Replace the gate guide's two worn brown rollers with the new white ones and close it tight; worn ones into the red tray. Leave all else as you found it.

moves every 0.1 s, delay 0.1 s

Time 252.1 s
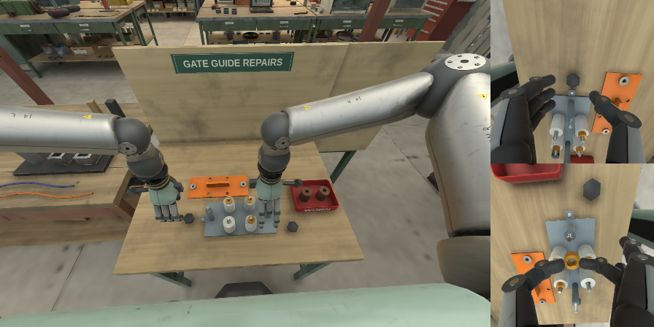C550 R510632317500600500507500400020t500480629i523579645m500517630r477578644e573530320 L439633315500600499495501600053t500536645i523466647m500465647r477465647e379527288

R453500483e450496506
R455504483e453506504
R458508484e456511502
R472515488e469512501
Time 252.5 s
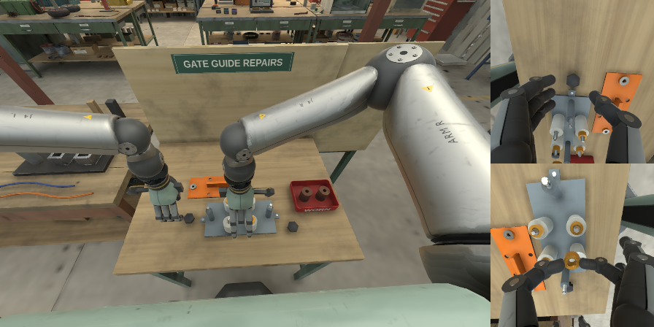C550 R492634311500600500507500400020t500480629i523579645m500517630r477578644e557530321 L439633315500600500495501600053t500536645i523466647m500465647r477465647e380527289

R487518494e484514501
R497513498
hold
hold
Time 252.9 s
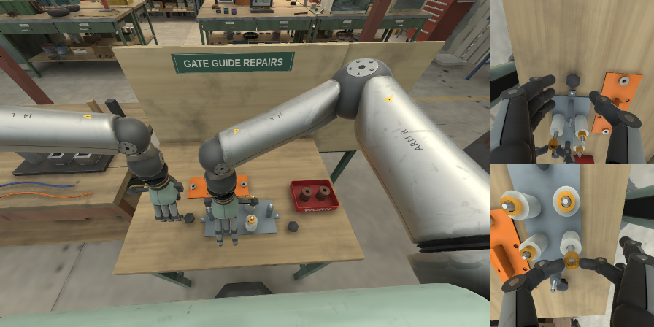C550 R483640308500600500507500400020t500480629i523579645m500517630r477578644e547535322 L440633315500600500495501600053t500536645i523466647m500465647r477465647e380527289

hold
hold
hold
hold
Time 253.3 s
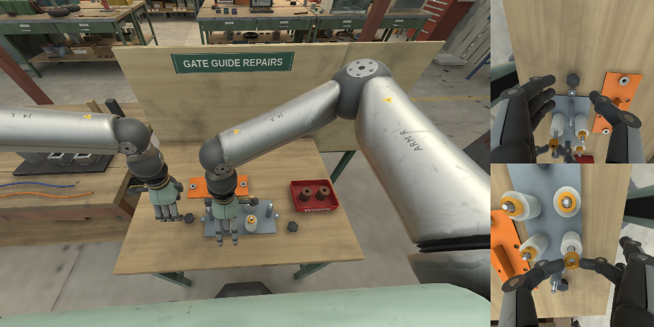C550 R483640308500600500507500400020t500480629i523579645m500517630r477578644e547535322 L439633315500600500495500600053t500536645i523466647m500465647r477465647e380527289

R503499499
hold
hold
hold
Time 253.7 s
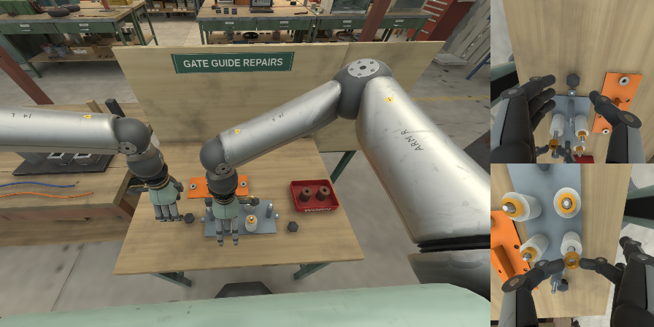C550 R484640308500600500507500400020t500480629i523579645m500517630r477578644e548535322 L439633315500600500495501600053t500536645i523466647m500465647r477465647e380527289

R501504499 L502485500t500498500i500502500m500502500r500502500
R501508500 L505474505t500495500i500505500m500505500r500505500
R502510499 L516486519499500501500t500495500i500505500m500505500r500505500
R502510499 L526506534498500501500t500495500i500505500m500506500r500506500
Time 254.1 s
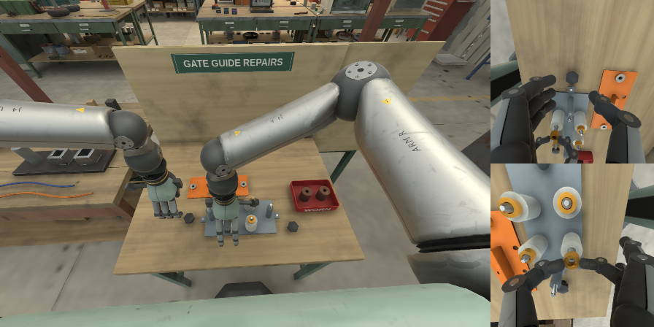C550 R484642309500600500507500400020t500480629i523579645m500517630r477578644e547537322 L440627316500600500495500600050t500535645i523467647m500467647r477467647e380524288

R502510500 L531519541498500500500t500495500i500506500m500506500r500506500
R501509499 L531524541498499500500t500495500e542514532
L529525539498499500500t500493498i500503499m500503499r500503499e544515529
L529525538498500500500t500498500i500501500m500501500r500501500
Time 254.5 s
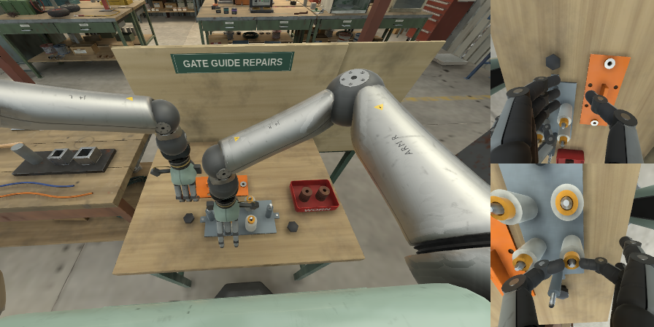C550 R484647308500600499507500400020t500480629i523579645m500517630r477578644e546540322 L452634332500600496494504600038t500529645i523474647m500474647r477474647e396528301

R501499499 L528524537t500499500
L527522536499500500500
L522518529
L515512519500500500500
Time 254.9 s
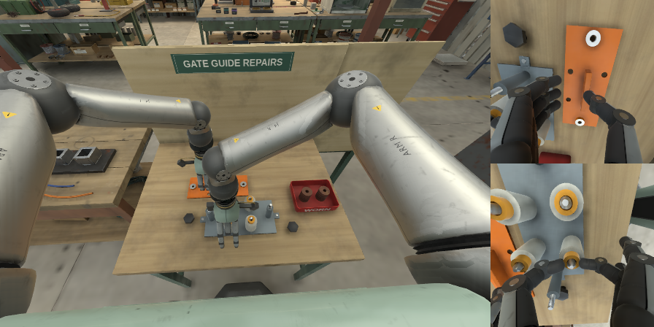C550 R484647308500600500507500400020t500480629i523579645m500517630r477578644e546540322 L464645349500600492494508599035t500527645i523475647m500474647r477475647e416537311

L507505509
hold
hold
hold
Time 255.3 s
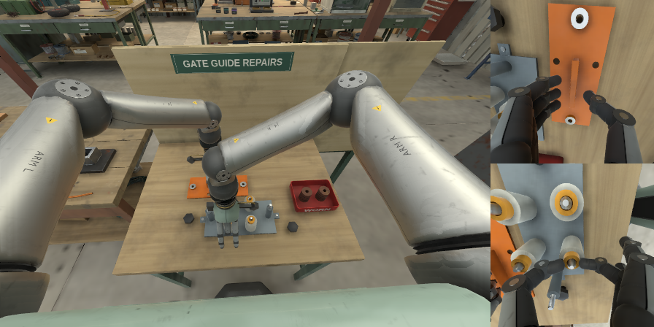C550 R484647308500600500507500400020t500480629i523579645m500517630r477578644e546540322 L468648354500600491494509599035t500527645i523475647m500474647r477475647e423540313

hold
hold
hold
L499499499
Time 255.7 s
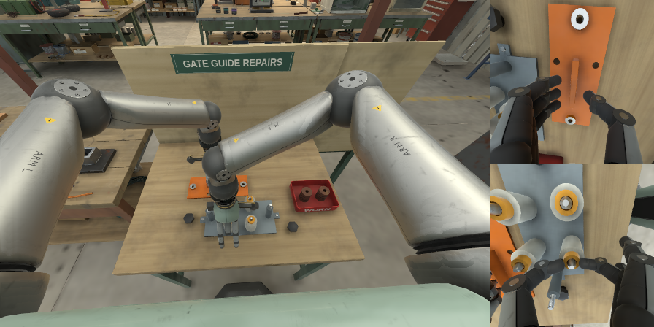C550 R484647308500600500507500400020t500480629i523579645m500517630r477578644e546540322 L468648354500600492494508599035t500527645i523475647m500474647r477475647e423540313

hold
hold
hold
Rt500503498m500495498 L500512499
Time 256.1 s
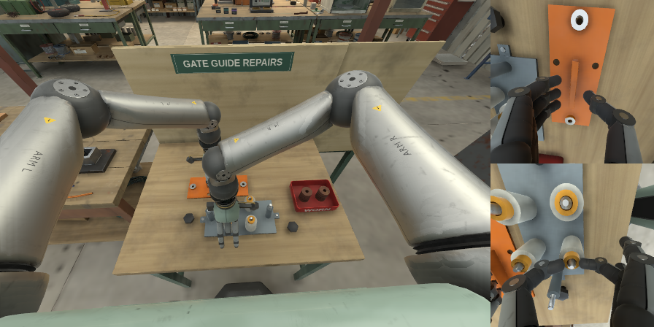C550 R484647308500600500507500400020t500480629i523579645m500517630r477578644e546540322 L468648354500600492494508599035t500527645i523475647m500474647r477475647e422540313

R501498499t500500499m500499500 L500524498
Rt500499500m500501500 L500523498
Rt500499500 L501515499
Rt500498500m500502500 L501507499
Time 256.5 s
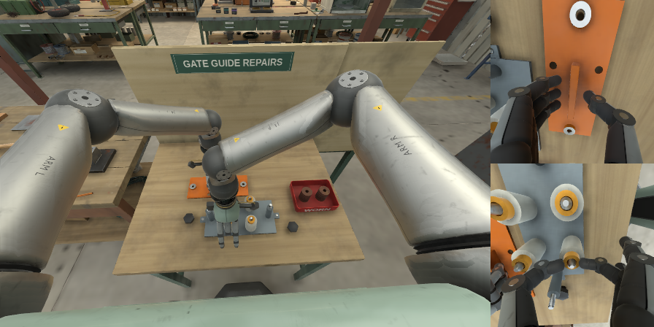C550 R484647308500600500507500400020t500480629i523579645m500517631r477578644e546540322 L468656354500600491494509599035t500527645i523475647m500474647r477475647e424545314

R500497498t500496500i500511494m500505500r500510495
R501485499t500493500i500514492m500508500r500516491
R506473499t500491500i500514492m500510500
R523472499t500489502i500512492m500511501r500514491
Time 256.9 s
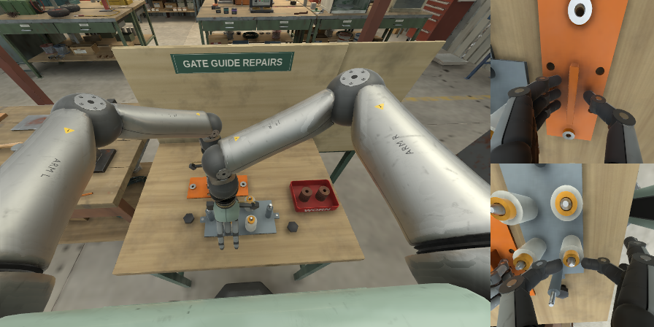C550 R484644308500600500507500400028t500476629i523587640m500522631r477587640e547538322 L468658354500600491494508599035t500527645i523475647m500474647r477475647e424547314

R541477499t500490504i500510493m500510504r500510493
R552484499i500508494r500507495e549485495
R555490499e552488492
R555494499i500502498
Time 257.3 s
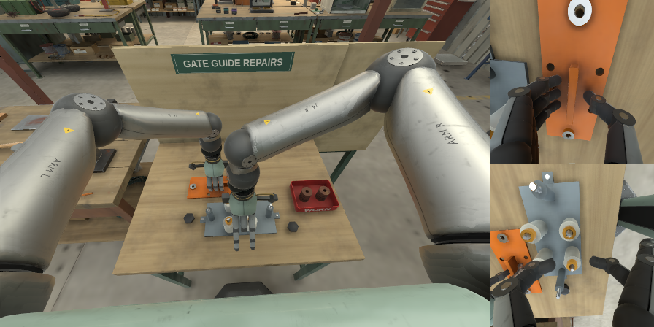C550 R499634308500600500507500400051t500465632i523601631m500534634r477601631e563530321 L468658354500600492494508599035t500527645i523475647m500474647r477475647e424547314

R555497499500501499500r500501499
R554499499
R553500499i500502498
R554501499i500503497e555500472
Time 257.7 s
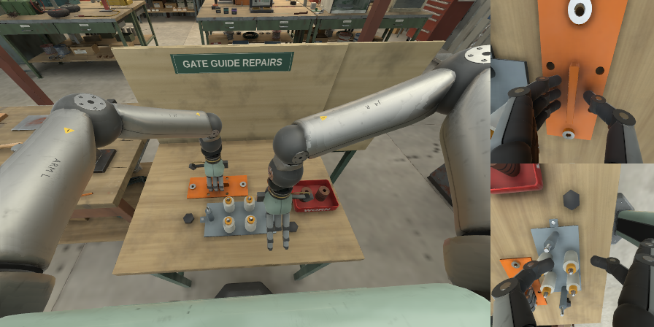C550 R523633308500600500506500400053t500464633i523600631m500535635r477602630e588529315 L468658354500600492494508599035t500527645i523475647m500474647r477475647e424547314

R551502499e549501470
R539501499
R526501499
R512500499
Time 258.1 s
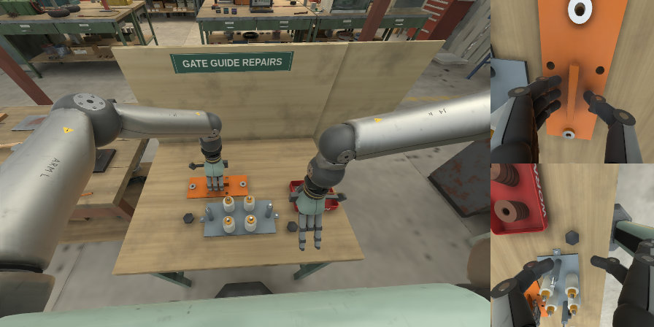C550 R544633308499600500506500400053t500464633i523600631m500535635r477602629e609530302 L468658355500600492494508599035t500527645i523475647m500474647r477475647e423546314

hold
hold
hold
hold
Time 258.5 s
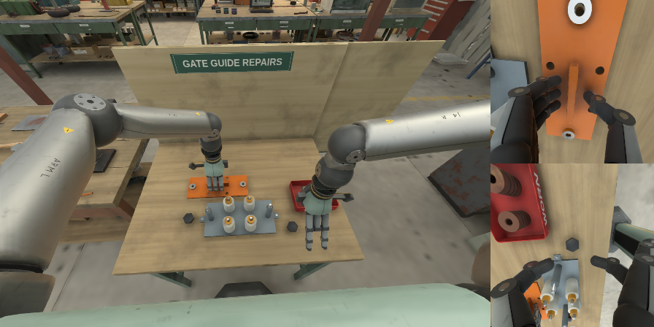C550 R547634308500600499506499400053t500464633i523600631m500535635r477602629e612530300 L468658355500600492494508599035t500527645i523475647m500474647r477475647e424546314

hold
hold
R498499499
hold
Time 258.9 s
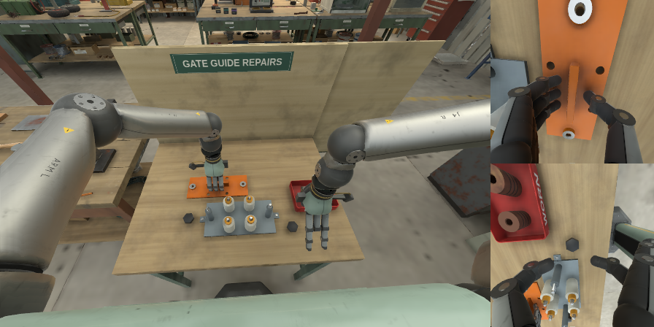C550 R547634308500600500506500400053t500464633i523600631m500535635r477602629e612530300 L468658355500600492494508599035t500527645i523475647m500474647r477475647e424546314

hold
hold
L499499498t500499500i500502500m500502500r500502500
L499498498t500495500i500505500m500506500r500506500
Li500505500
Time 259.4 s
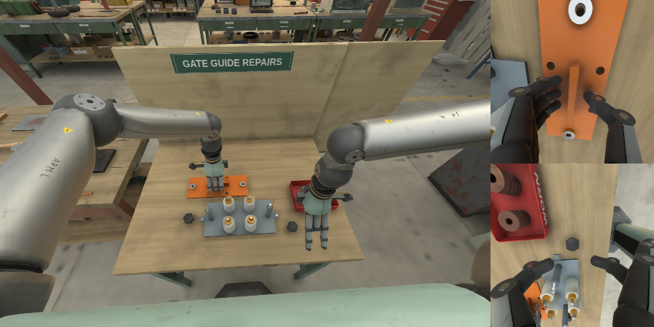C550 R547634308500600500506500400053t500464633i523600631m500535635r477602629e612530300 L468658354500600492494508599033t500526645i523476647m500475647r477476647e424546314

L499500499t500495500i500505500m500506500r500506500
Lt500495500i500506500m500506500r500506500
Lt500495500i500506500m500506500r500506500
Lt500495500i500506500m500506500r500506500
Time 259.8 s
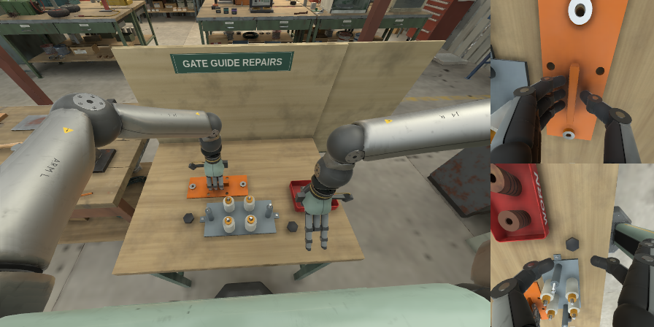C550 R547634308500600500506500400053t500464633i523600631m500535635r477602629e612530300 L468658354500600492494508599020t500521645i523482647m500483647r477483647e424546314

Lt500495500i500506500m500506500r500506500
Lt500495500i500506500m500506500r500506500
Lt500495500i500506499m500506499r500503499
L499499499500500499500t500498500i500501499m500501499r500501499
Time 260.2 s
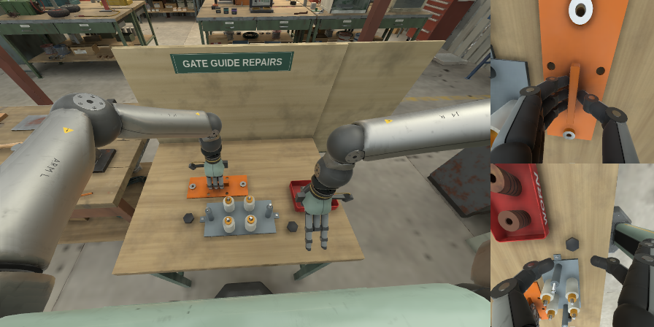C550 R547633308500600500506500400053t500464633i523600631m500535635r477602629e612530300 L468658354500600491494508599009t500516645i523488647m500488647r477488647e424546314

Lt500492497i500505498m500506498r500506498
Lt500483492i500510496m500510496r500511496
Lt500477488i500514494m500514494r500515494
hold
Lm500514494
hold
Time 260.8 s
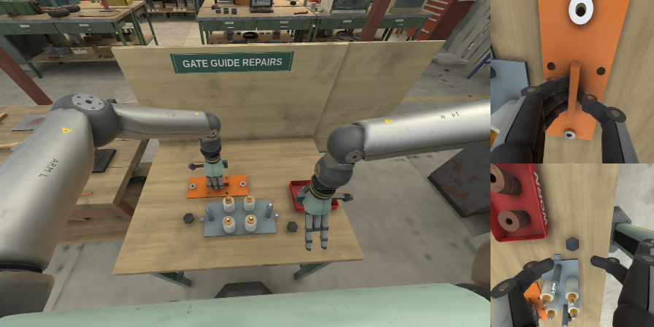C550 R547633308500600500506500400053t500464633i523600631m500535635r477602629e612530300 L468658354501600491494509599006t500514644i523490646m500490647r477490647e423547314

hold
hold
L498498499
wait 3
Rt500498502i500502498m500502502r500499501
Rt500490508i500496503m500511507r500492506
Rt500477513i500485511m500524512r500483512
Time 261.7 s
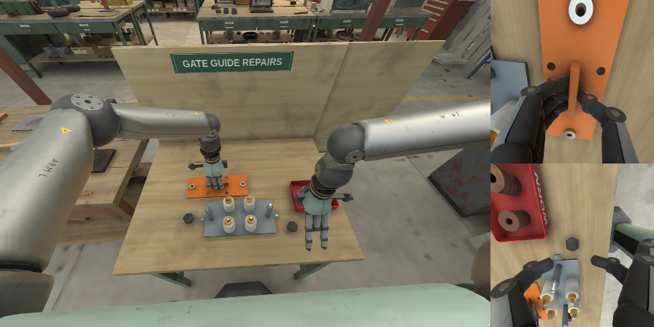C550 R547633308500600500506500400056t500463634i523600632m500536636r477602630e612530300 L467658354501600491494509599006t500514644i523490646m500490647r477490647e423546313

Rt500468511i500478513m500532510r500479514
Rt500472505i500482509m500527504r500479511
Rt500482500
hold
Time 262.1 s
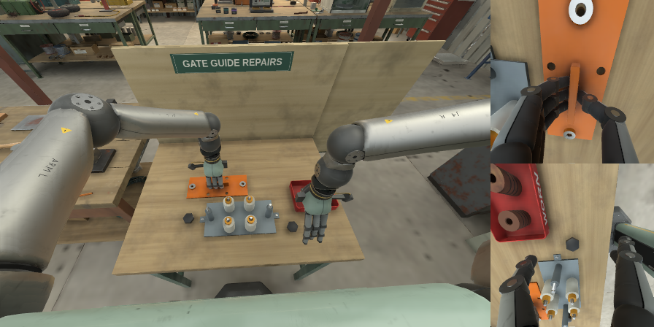C550 R547633308500600500506500400126t500428646i523574647m500573647r477576646e612530300 L467658354501600491494509599006t500514644i523490646m500490647r477490647e423546313

Rt500497499i500500499r500498501
hold
Rt500502499i500496500m500496500r500496500 L500492499
Rt500506500i500493500m500492500r500492500 L500480499
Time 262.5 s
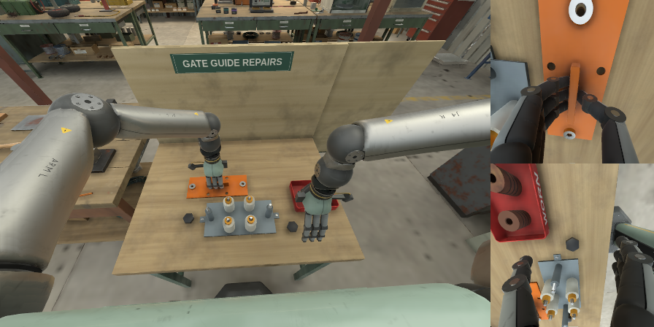C550 R547633308500600500506500400126t500425645i523574647m500574646r477574647e612530300 L467658354501600491494509599006t500514644i523490646m500490647r477490647e423546313

Rt500509500i500490500m500490500r500490500 L500468499500500500500
R500498498t500510500i500490500m500490500r500490500 L499458499e499475498
Rt500509500i500490500m500490500r500490500 L499455499e498472497
Rt500508500i500490500m500490500r500490500 L500455499e498474496
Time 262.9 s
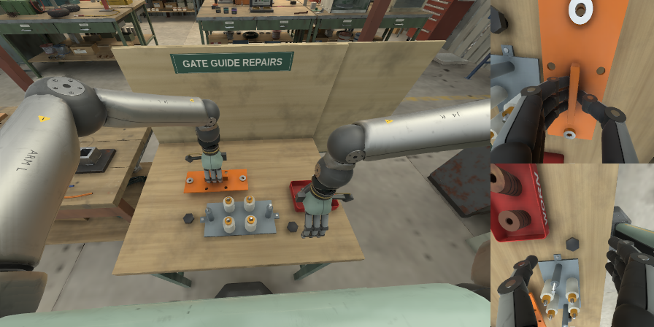C550 R547633308500600500506500400108t500435646i523562647m500561647r477561647e612530300 L467644354500600491494509599006t500514644i523490646m500490647r477490647e421539313

Rt500506500i500489500m500489500r500489500 L503461494e499478496
Rt500506499i500489500m500489500r500489500 L508466487e499481496
R499499499t500507499i500489500m500489500r500489500 L513475478e499486497
Rt500508499i500489500m500489500r500489500 L519488470e501494499
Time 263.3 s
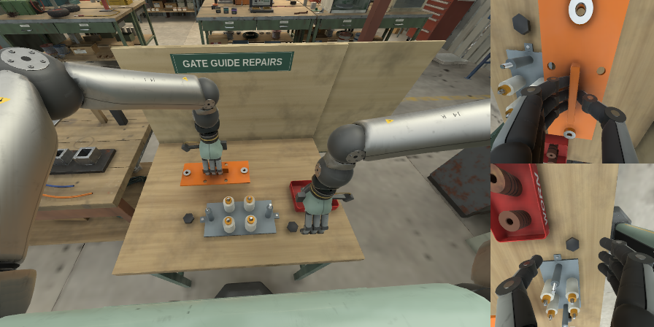C550 R547633308500600499506499400088t500443645i523549647m500548647r477548647e612530300 L470628351501600491494509599006t500514644i523490646m500490647r477490647e419528310

Rt500509500i500488500m500488500r500489500 L522496466e502499500
Rt500509500i500489500m500490500r500489500 L523498465e504501501
Rt500510500i500495500m500495500r500495500 L523499466e506502502
Rt500510500i500496500m500496500r500496500 L522499465e508501502
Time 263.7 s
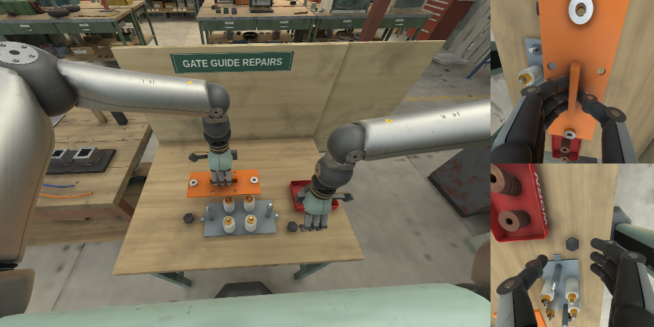C550 R547633308500600500506500400066t500452645i523536647m500536647r477536647e612530300 L480627337500600491494509599006t500514644i523490646m500490647r477490647e419527310

Rt500510500m500498500 L521499466
Rt500501500i500499500m500499500r500499500 L522498467
Rt500503499i500497499m500497499r500497499 L519498472
Rt500502500i500499500m500499500r500499500 L513498478
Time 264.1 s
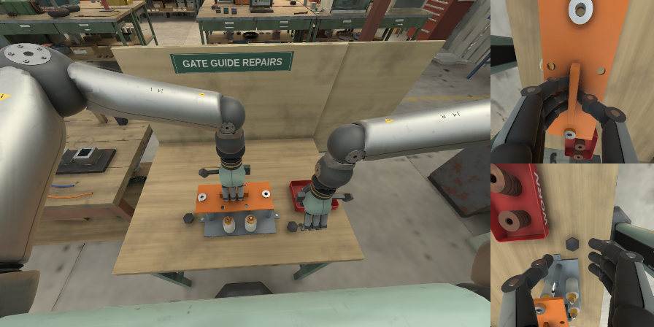C550 R547633308500600500506500400056t500460645i523534647m500534647r477534647e612530300 L489628323500600491494509599006t500514644i523490646m500490647r477490647e422527311

Rt500505500 L507498486
Rt500502500i500499500m500499500r500499500 L502498494
R498496499501500500500t500506499i500497499m500497499r500497499
R496490499t500502500i500501500m500501500r500501500
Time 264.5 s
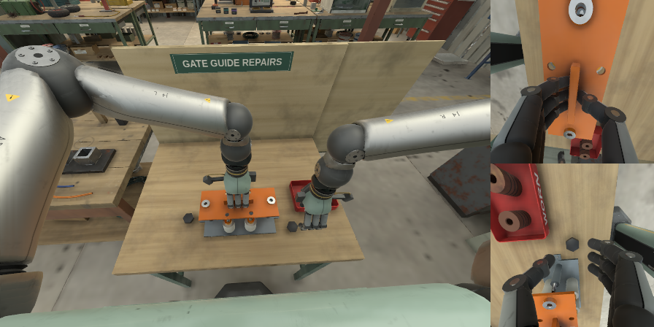C550 R547633308500600500506500400051t500463645i523532647m500532647r477532647e612530300 L492628318500600491494509599006t500514644i523490646m500490647r477490647e425528312

R494503499502500500500i500501500r500501500
R492531498503500500500
R492544499503500500500i500501500m500501500e486527517
R493537500503500501500e489522512
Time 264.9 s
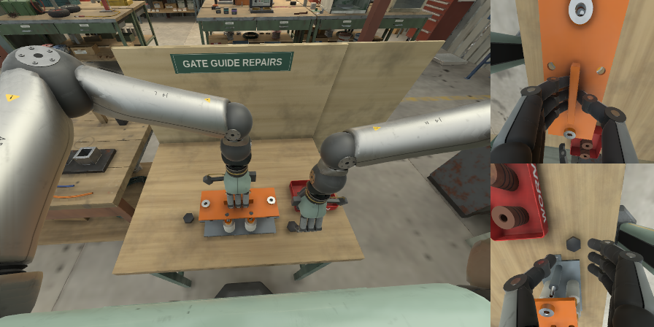C550 R545641309500600503506503400050t500465645i523532646m500533647r477532646e609533303 L492628318500600491494509599006t500514644i523490646m500490647r477490647e425528312

R495523499
hold
hold
hold
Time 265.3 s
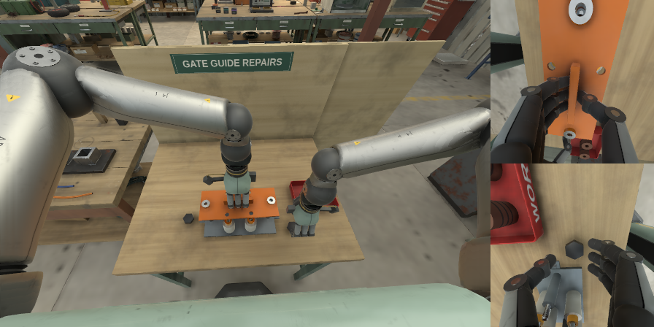C550 R543649309499600505506505400051t500465645i523533646m500533647r477532646e606540306 L492628318500600491494509599006t500514644i523490646m500490647r477490647e425528312

R499499499
hold
hold
hold
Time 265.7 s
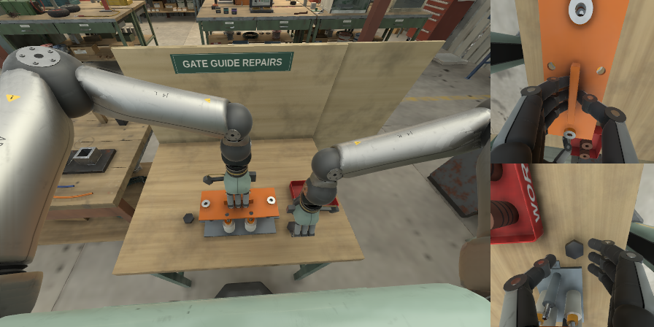C550 R543649309499600505506505400051t500465645i523533646m500533647r477532646e606540306 L492628318500600491494509599006t500514644i523490646m500490647r477490647e425528312

hold
L500499498
L500501498
L499503499499501499500
L499503499
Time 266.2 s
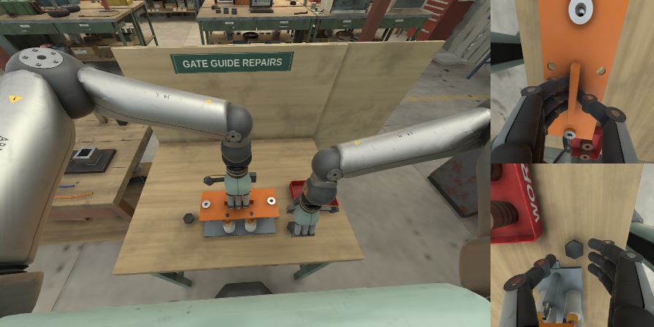C550 R543649309499600505506505400051t500465645i523533646m500533647r477532646e606540306 L492629318500600491494509599006t500514644i523490646m500490647r477490647e425529312

L499503498
L499503498
L499503498t500477488i500512495
L499503499
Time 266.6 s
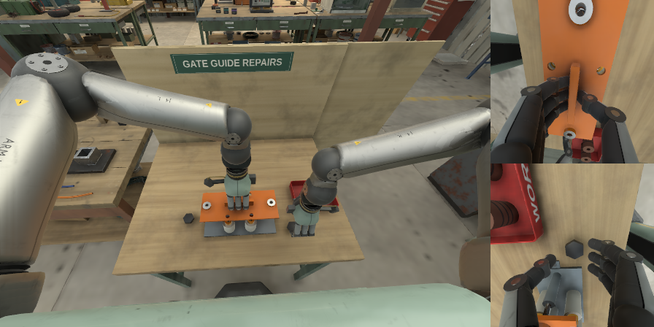C550 R543649309499600505506505400051t500465645i523533646m500533647r477532646e606540306 L492632318501599490495510599006t500514644i523490646m500490647r477490647e425531312

L499503499
L499503499
L499503499
L499503498
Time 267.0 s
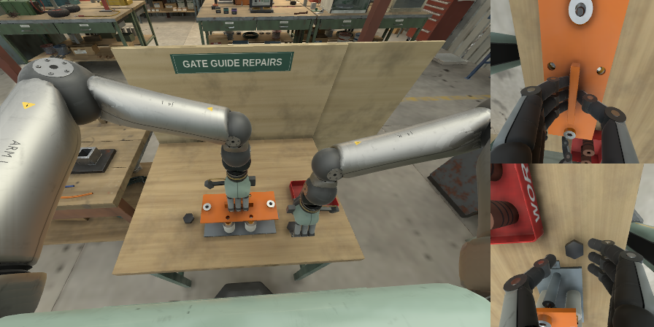C550 R543649309499600505506505400051t500465645i523533646m500533647r477532646e606540306 L492634318501599490495510599006t500514644i523490646m500490647r477490647e425532313

L500503498
L500503499
L499503499
L499504499
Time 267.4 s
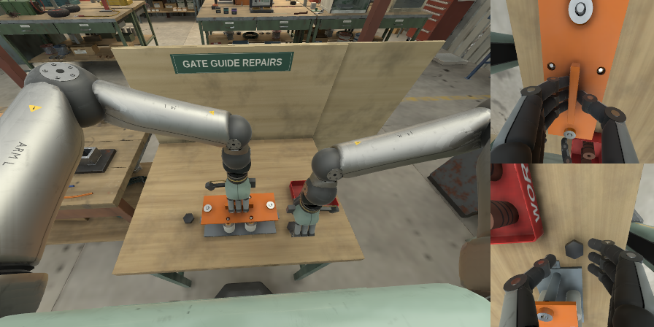C550 R543649309499600505506505400051t500465645i523533646m500533647r477532646e606540306 L492637318501599490495510599006t500514644i523490647m500490647r477490647e426534313

L499503499
hold
hold
L499500499t500486493i500508497m500508497r500508497
L499499499t500498499i500501500m500501500r500501500
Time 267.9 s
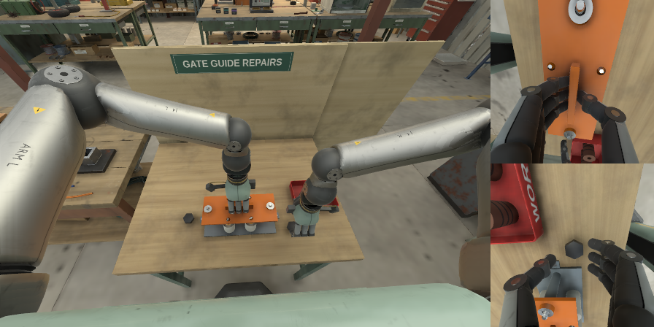C550 R543649309499600505506505400051t500465645i523533646m500533647r477532646e606540306 L493638318501599490495510599007t500514644i523489647m500489647r477490647e426535313

Lt500501500i500499500m500499500r500499500
hold
Lt500501500i500499500m500499500r500499500
L499497499
L497484498t500504500i500496500m500496500r500496500
L492471498t500509499i500492499m500491499r500491499
L472475497502500500500t500512500i500489500m500488500r500488500e472480491
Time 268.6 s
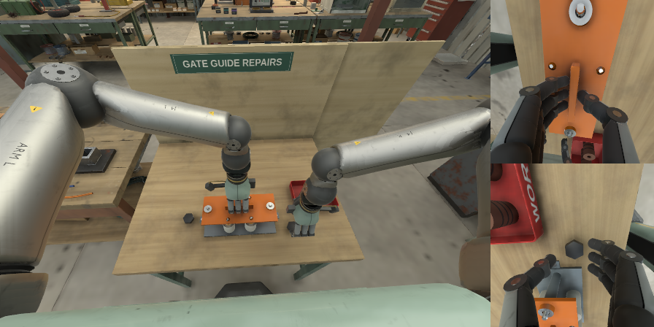C550 R543649309499600505506505400051t500465645i523533646m500533647r477532646e606540306 L492633318501600490495510599014t500518645i523486647m500486647r477486647e423531312

L450487496503500500500t500512500i500488500m500488500r500487500e454486486
L439496496504500500500t500512500i500488500m500488500r500488500e446492481
L438502495504500500500t500510501i500490500m500490500r500490500
L441508495504500501500t500506501
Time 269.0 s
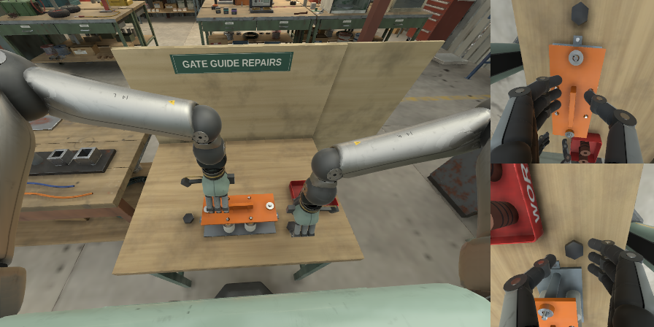C550 R543649309499600505506505400051t500465645i523533646m500533647r477532646e607540306 L471628317501600496495504600042t500531645i523472647m500472647r477472647e401526304

L443515495504500501500t500502500
L452528496504500501500
L462539496504499501500
L475536497504500501500e486520493
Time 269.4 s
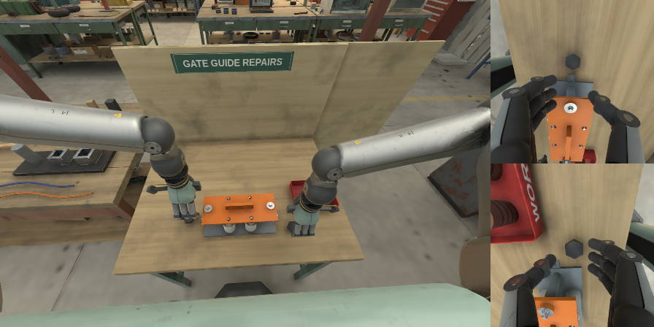C550 R543649309499600505506505400051t500465645i523533646m500533647r477532646e607540306 L450636316501600501495499600050t500535645i523468647m500467647r477467647e387531296

L486527498503500501500
L495514499
L499504499
hold
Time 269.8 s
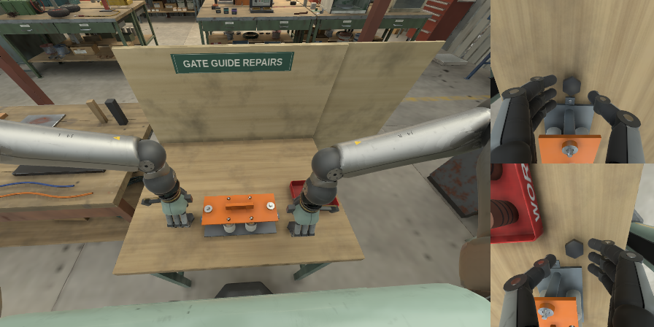C550 R543649309499600505506505400051t500465645i523533646m500533647r477532646e607540306 L443648315500600505494495600050t500534645i523468647m500467647r477467647e383538294

hold
hold
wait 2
L501500499
hold
